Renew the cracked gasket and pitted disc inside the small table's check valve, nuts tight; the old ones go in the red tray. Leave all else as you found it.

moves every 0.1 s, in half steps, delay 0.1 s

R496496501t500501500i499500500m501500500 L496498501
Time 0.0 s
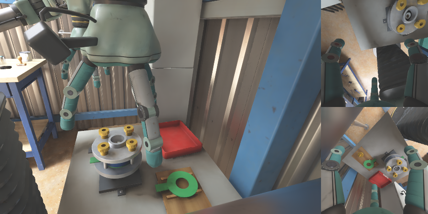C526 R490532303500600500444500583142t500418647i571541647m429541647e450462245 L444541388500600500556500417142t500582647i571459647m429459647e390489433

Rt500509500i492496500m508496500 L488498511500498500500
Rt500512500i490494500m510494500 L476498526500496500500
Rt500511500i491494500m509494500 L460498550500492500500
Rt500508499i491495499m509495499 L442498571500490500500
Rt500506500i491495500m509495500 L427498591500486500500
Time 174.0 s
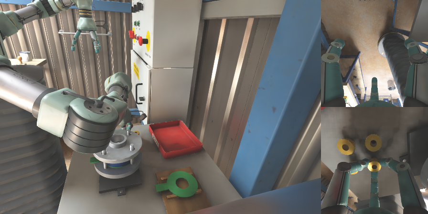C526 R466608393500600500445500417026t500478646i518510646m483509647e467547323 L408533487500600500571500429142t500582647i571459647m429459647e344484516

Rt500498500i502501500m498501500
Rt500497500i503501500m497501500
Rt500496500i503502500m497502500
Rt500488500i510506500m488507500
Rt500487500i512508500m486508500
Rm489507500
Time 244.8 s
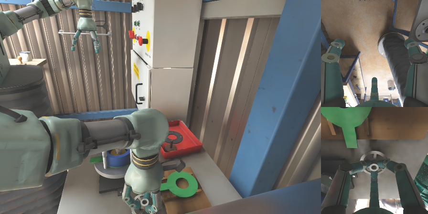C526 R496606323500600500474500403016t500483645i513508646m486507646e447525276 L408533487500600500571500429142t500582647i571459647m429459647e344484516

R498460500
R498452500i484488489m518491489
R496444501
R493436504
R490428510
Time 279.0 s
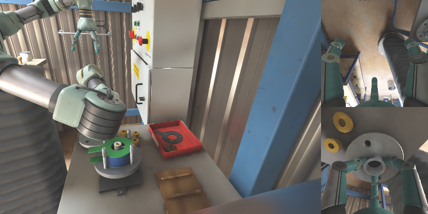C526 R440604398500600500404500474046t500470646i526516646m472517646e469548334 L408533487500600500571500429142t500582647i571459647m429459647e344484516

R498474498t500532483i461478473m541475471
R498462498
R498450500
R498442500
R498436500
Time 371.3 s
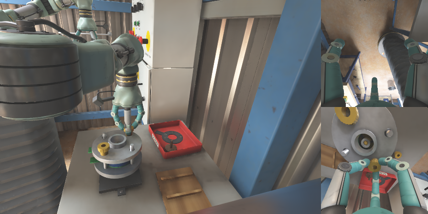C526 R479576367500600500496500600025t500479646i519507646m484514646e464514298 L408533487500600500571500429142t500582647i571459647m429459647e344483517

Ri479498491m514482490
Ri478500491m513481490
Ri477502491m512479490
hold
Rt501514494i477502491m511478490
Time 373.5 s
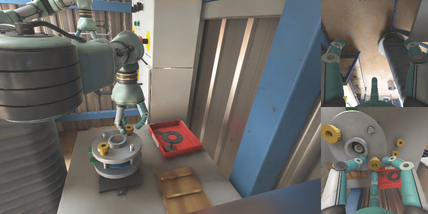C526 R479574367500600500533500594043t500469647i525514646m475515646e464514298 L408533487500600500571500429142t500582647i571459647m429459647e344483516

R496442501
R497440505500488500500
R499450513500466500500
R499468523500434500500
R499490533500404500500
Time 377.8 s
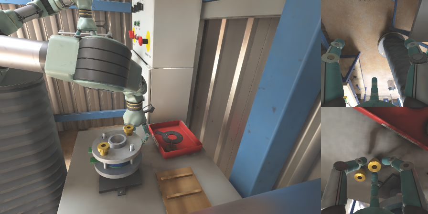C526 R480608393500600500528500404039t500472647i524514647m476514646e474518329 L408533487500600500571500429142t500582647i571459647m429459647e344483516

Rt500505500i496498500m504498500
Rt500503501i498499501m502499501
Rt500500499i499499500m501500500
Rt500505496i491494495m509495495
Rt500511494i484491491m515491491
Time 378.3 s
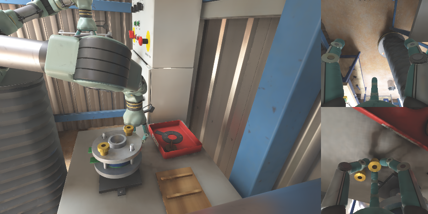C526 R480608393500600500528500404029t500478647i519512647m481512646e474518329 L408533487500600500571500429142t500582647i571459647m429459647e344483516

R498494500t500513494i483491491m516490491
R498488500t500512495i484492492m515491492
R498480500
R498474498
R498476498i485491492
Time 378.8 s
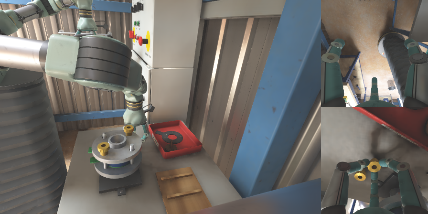C526 R480607393500600500528500404025t500479645i518510645m482510645e474517329 L408533487500600500571500429142t500582647i571459647m429459647e344483516

R498482498
hold
hold
hold
R498490498
R498482498
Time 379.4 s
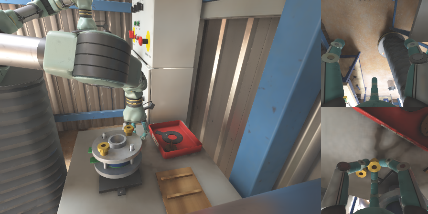C526 R480604393500600500528500404025t500479645i518510645m482510645e474516328 L408533487500600500571500429142t500582647i571459647m429459647e344483516

R498470500
R498460500
R498450500
R498446498
R498442498
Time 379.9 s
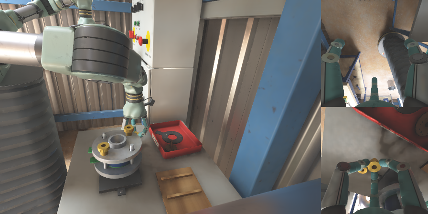C526 R480599393500600500528500404025t500479645i518510645m482510645e474512327 L408533487500600500571500429142t500582647i571459647m429459647e344483516

R498440498500498500500
R499434494500490500500
R499426486498476500500
R500410473500452500500
R501396459500426500500
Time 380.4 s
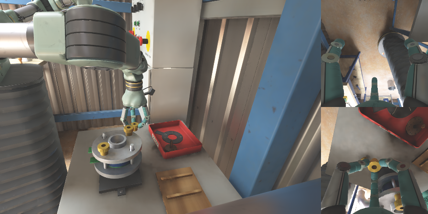C526 R480587392500600500532500405025t500479645i518510645m482510645e473505325 L408533487500600500571500429142t500582647i571459647m429459647e344483516

R504386444500408500500
R504388432500398500500
R507414408500394500500
R509446390500392500500
R509474373498392500500
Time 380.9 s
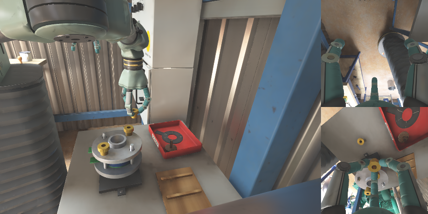C526 R481566381500600501580500440025t500479645i518510645m482510645e468493312 L408533487500600500571500429142t500582647i571459647m429459647e344483516

R511490369498392500500
R508504376498398500500
R507514390500408500500
R504520415500426500500
R503522440500444500500
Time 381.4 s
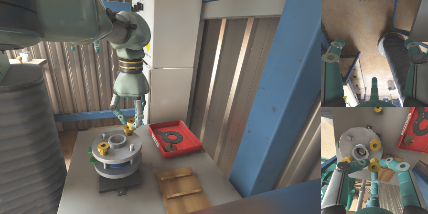C526 R484565356500600500600500507025t500479645i518510645m482510645e458495291 L408533487500600500571500429142t500582647i571459647m429459647e344483516

R501516467498466500500
hold
hold
hold
R496496499
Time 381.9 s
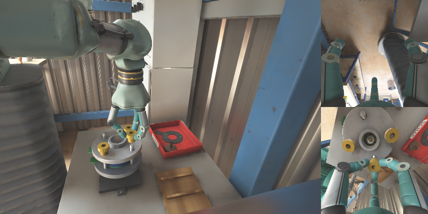C526 R484568348499600500595501532025t500479645i518510645m482510645e454499285 L408533487500600500571500429142t500582647i571459647m429459647e344483516

hold
R496500499
R496508501
R496516501
R498522500e507518505
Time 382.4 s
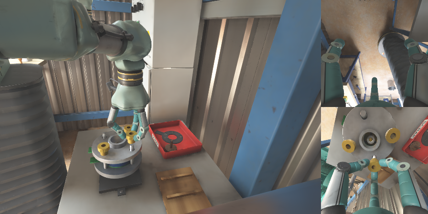C526 R484569348499600500595501532025t500479645i518510645m482510645e454499285 L408533487500600500571500429142t500582647i571459647m429459647e344483516

R498524500
R498524498
R498518498
hold
hold
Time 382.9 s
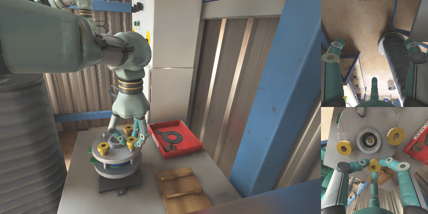C526 R484574348499600500595501532025t500479645i518510645m482510645e455502285 L408533487500600500571500429142t500582647i571459647m429459647e344483516

R496500499
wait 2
R496500499500546500500
R496500499500594500500
R496500499500632500500t500511496i484492491
R496500501500646500500
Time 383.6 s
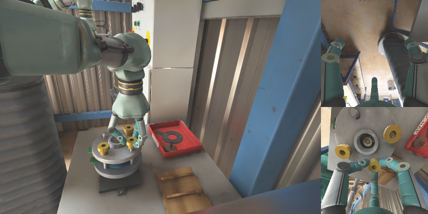C526 R484574348500600500599500513025t500479645i518510645m482511645e455503285 L408533487500600500571500429142t500582647i571459647m429459647e344483516

R496498501500652500500
R496498501500654500500
R496498499500654500500
R496498501500654500500
R496498501498654500500
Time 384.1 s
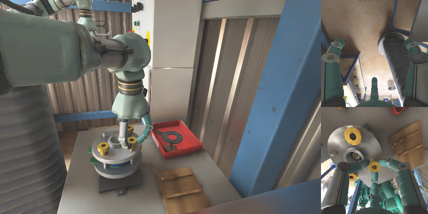C526 R484574348500600500562501422025t500479645i518510645m483511645e455505284 L408533487500600500571500429142t500582647i571459647m429459647e344483516

R498498500498654500500
R498498500500654500500e503504503
R498498500500654498500
R496498501500654498500
R498498500500652500500
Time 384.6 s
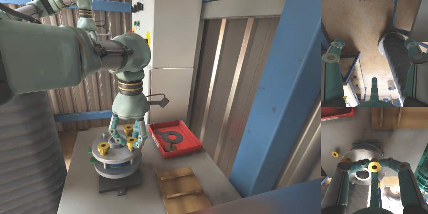C526 R484574348500600500462500408025t500479645i518510645m482511645e455507284 L408533487500600500571500429142t500582647i571459647m429459647e344483516

R498498500500652500500
R498498500500654500500
R498498500500654500500e503504503
R498498500500654500500
R498498498500654502500
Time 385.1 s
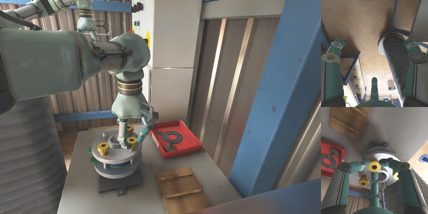C526 R484575348500600500401500488025t500479645i518510645m483511645e455509284 L408533487500600500571500429142t500582647i571459647m429459647e344483516

R498498498500654502500
R498498498500654500500
R498498500500652500500
R498498500500652500500e503502503
R498498498500654500500
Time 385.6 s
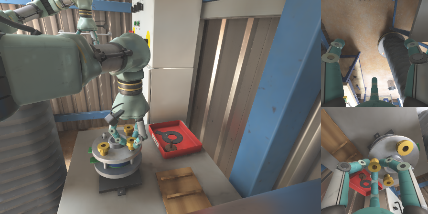C526 R484575348500600500441500581025t500479645i518510645m482511645e455511284 L408533487500600500571500429142t500582647i571459647m429459647e344483516

R498498498500654500500
R496498501500646500500
R496498501500606500500
R496496499500560500500
hold
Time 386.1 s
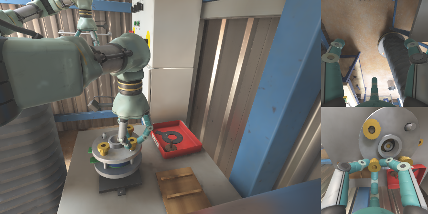C526 R484575348500600500536500593025t500479645i518510645m482511645e455512284 L408533487500600500571500429142t500582647i571459647m429459647e344483516

hold
Ri483492491m514490492
hold
R498498500t500505498i491496496m507495497
Rt500499500i500499500m501500500
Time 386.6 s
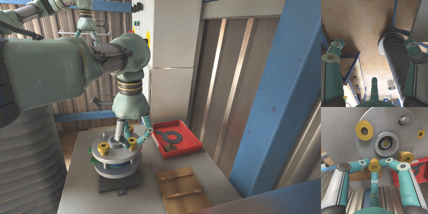C526 R484575348500600500546500589025t500479645i517511645m482510645e455512284 L408533487500600500571500429142t500582647i571459647m429459647e344483516

Rt500498500i502500500m499501500
Rt500497500i502501500m498501500
Rt500497500i503502500m497502500
Rt500495500i505503500m495503500
Rt500495501i505503501m495503501
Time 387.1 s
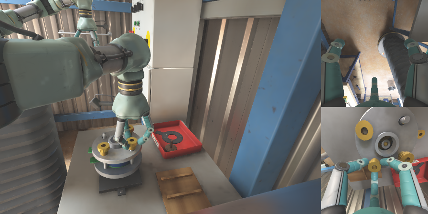C526 R484575348500600500546500589033t500475646i521512645m479512645e455512284 L408533487500600500571500429142t500582647i571459647m429459647e344483516

Rt500496501i504502501
Rt500497501m497501501
Ri502501501
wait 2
R496496499500492500500
R496496499500480500500
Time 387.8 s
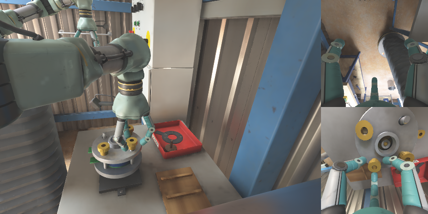C526 R484575348500600500546500589044t500470647i526515647m474515646e455512284 L408533487500600500571500429142t500582647i571459647m429459647e344483516

R496496499500448500500
R498498500500408500500
R498498500500372500500
R498496500500350500500e503488505
R498496500500342500500
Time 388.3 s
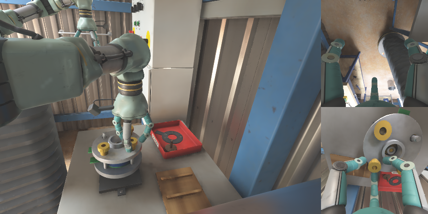C526 R484575348500600500495500600044t500470647i526515647m474515646e455512284 L408533487500600500571500429142t500582647i571459647m429459647e344483516

R498496500500338500500
R498498500500338500500
R498496500500338500500
R496496501500338500500
R496496501500338500500e501486504
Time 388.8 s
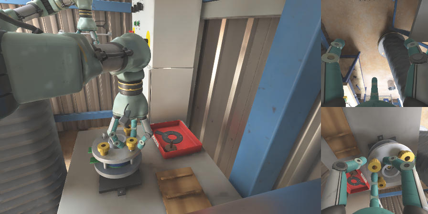C526 R484575348500600500408500539044t500470647i526515647m474515646e455510284 L408533487500600500571500429142t500582647i571459647m429459647e344483517

R496496501500338500500
R498496500500338500500
R498496500500338500500
R498496500500338500500
R498496500502338500500
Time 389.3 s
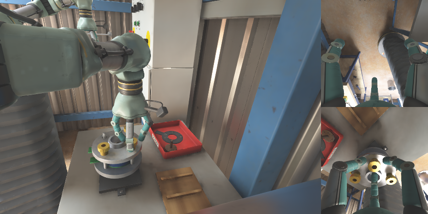C526 R484575348500600500425500434044t500470647i526515647m474515646e455508284 L408533487500600500571500429142t500582647i571459647m429459647e344483516

R498496498500338500500e503488505
R496496499500338500500
R496496499500338500500
R496498501500338500500
R498498500500338500500
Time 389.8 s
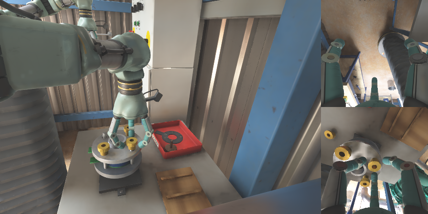C526 R484574348500600500527500404044t500470647i526515647m474515646e455506284 L408533487500600500571500429142t500582647i571459647m429459647e344483517

R498496500500338500500e504486507
R498496500500338500500
R498496500500338500500
R498496500500336500500
R498496498500364500500
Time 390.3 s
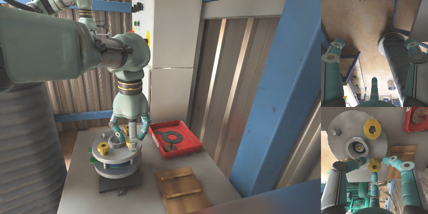C526 R484574348500600500598500482044t500470647i526515647m474515646e455504285 L408533487500600500571500429142t500582647i571459647m429459647e344483516

R498498498500412500500
hold
hold
R496496501
hold
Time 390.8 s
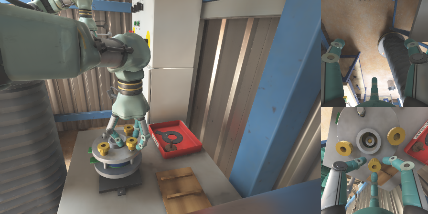C526 R484575348500600500595500532044t500470647i526515647m474515646e455504285 L408533487500600500571500429142t500582647i571459647m429459647e344483516

Rt500504500i496498500m503498500
R498496500500500500500t500512500i490494500m510495500
Rt500504500i497498500m503499500
Rt500505498i493496497m507496498
Rt500510495i487492493m512493494
Rt500517493i480488490m520489490
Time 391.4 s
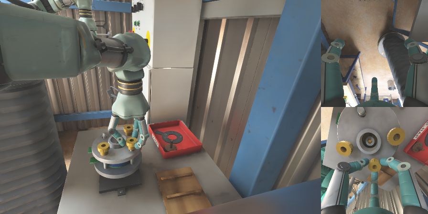C526 R484574348500600500595500532031t500477646i520512646m480512646e455504285 L408533487500600500571500429142t500582647i571459647m429459647e344483516

Rt500513495i484491493m515491493
R496496501500502500500
R496496501500506500500i484491492m515491493
R498496500500516500500t500513495
R498496498500532500500i484490492m516490492
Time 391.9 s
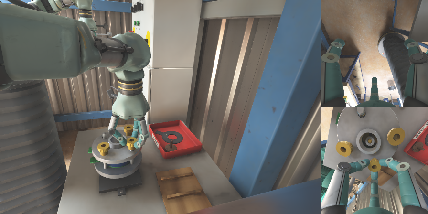C526 R484574348500600500595500531026t500479646i518511646m482511646e455504285 L408533487500600500571500429142t500582647i571459647m429459647e344483516

R498496498500570500500i483490491e503500503
R496498501500610500500t500514494m517490491
R496498501500640500500i482490491
R496498501500656500500
R498498498500660500500e503504503
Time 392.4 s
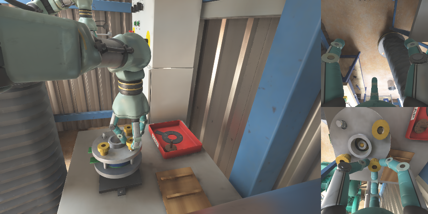C526 R484574348500600500598500480026t500479646i518511646m482511646e455504285 L408533487500600500571500429142t500582647i571459647m429459647e344483516

R498498500500662500500
R498498500500662500500
R498498500500662500500
R498496498498662500500
R496498499498662500500
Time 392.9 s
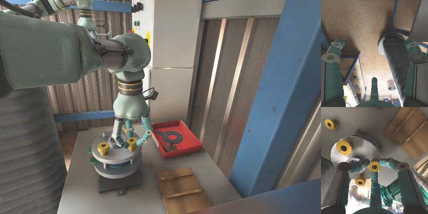C526 R484575348500600501525501403026t500479646i518511646m482511646e455506284 L408533487500600500571500429142t500582647i571459647m429459647e344483516

R496498501498664500500
R496496501500664500500e503504503
R496496499500662500500
R496496499500662500500
R496498501500662500500
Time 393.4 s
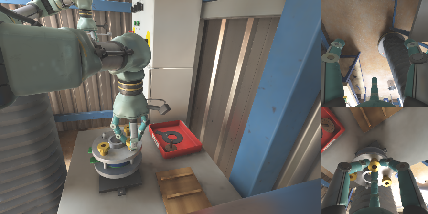C526 R484575348500600500423500436026t500479646i518511646m482511646e455508284 L408533487500600500571500429142t500582647i571459647m429459647e344483516

R496498501498662500500
R498496500498662500500
R498496500500662500500e503502505
R498496500500664500500
R496496501500664500500
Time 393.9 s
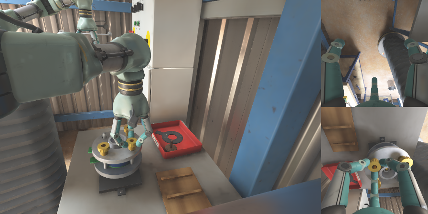C526 R484575348500600500409500541026t500479646i518511646m482510646e455510284 L408533487500600500571500429142t500582647i571459647m429459647e344483517

R496498501500662500500
R498498500500662500500
R498496498500662500500
R498496498500654500500
R498496500500614500500
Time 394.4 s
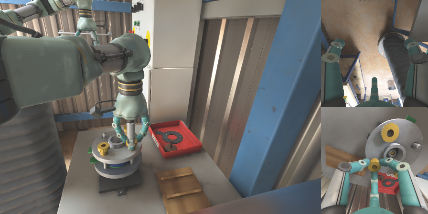C526 R484575348500600500498500600026t500479646i518511646m482510646e455511284 L408533487500600500571500429142t500582647i571459647m429459647e344483516

hold
hold
hold
hold
hold
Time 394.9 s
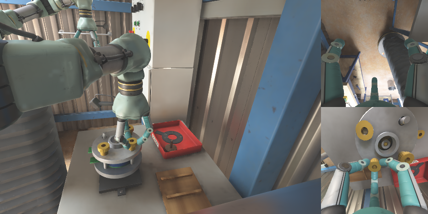C526 R484575348500600500546500589026t500479646i518511646m482511646e455512284 L408533487500600500571500429142t500582647i571459647m429459647e344483516

Rt500507497i491495496m509495496
R496496501500498500500t500501500i499500500m501500500
R496496501500486500500t500498500i501501500m499501500
R496498501500468500500t500497500i502501500m498501500
R498498500500428500500t500497500i503501500m497502500e503490505 Le504500499
R498498500500388500500
R498496498500358498500t500498500
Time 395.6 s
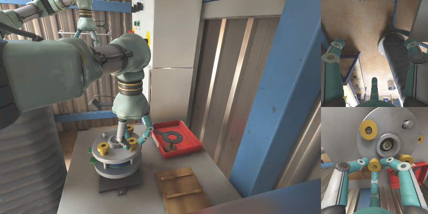C526 R484575348500600500531500595032t500476646i520512646m479512646e455512284 L408533487500600500571500429142t500582647i571459647m429459647e344483516

R496496499500344498500t500498500i502501500
R496496499500340500500m499501500
R498498500500338500500
R498498500500338500500t500499500e504486507
R498498500500338500500m499500500
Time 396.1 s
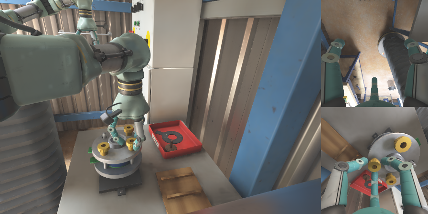C526 R484575348500600500434500575037t500473647i523513646m477514646e455511284 L408533487500600500571500429142t500582647i571459647m429459647e344483516

R498496500500338500500
R496496501500338500500
R496496501500338500500
R496498501500338500500
R498498500502338500500
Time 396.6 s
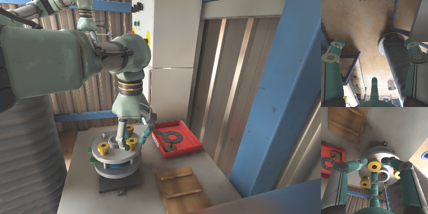C526 R484575348500600500404500473038t500472647i523513646m476514646e455508284 L408533487500600500571500429142t500582647i571459647m429459647e344483516

R498498500502338500500e504490507
R498496500502338500500
R498496500500338498500
R498496500500338498500
R498496500500338500500e503484505
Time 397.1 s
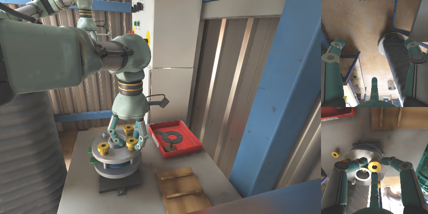C526 R484575348500600500482500402038t500472647i523513646m476514646e455507284 L408533487500600500571500429142t500582647i571459647m429459647e344483516

R498496498500338500500
R498496500500338500500
R498498500500338500500
R496498501500336500500
R496496499500338500500
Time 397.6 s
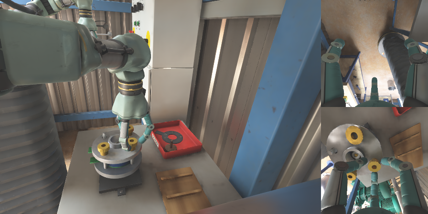C526 R484575348500600500581500441038t500472647i523513646m476514646e455505285 L408533487500600500571500429142t500582647i571459647m429459647e344483516

R496496499500346500500e504488507
R498496500500388500500
R498496500500436500500
hold
hold
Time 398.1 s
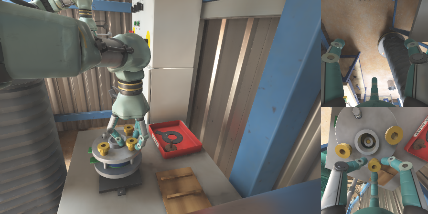C526 R484575348500600500596500528038t500472647i523513646m476514646e455503285 L408533487500600500571500429142t500582647i571459647m429459647e344483516

hold
hold
Rt500505500i496498500m504498500
R498498500500506500500
R498498500500516500500t500505500i496498500
R498498500500532500500t500505500i496497500m504498500
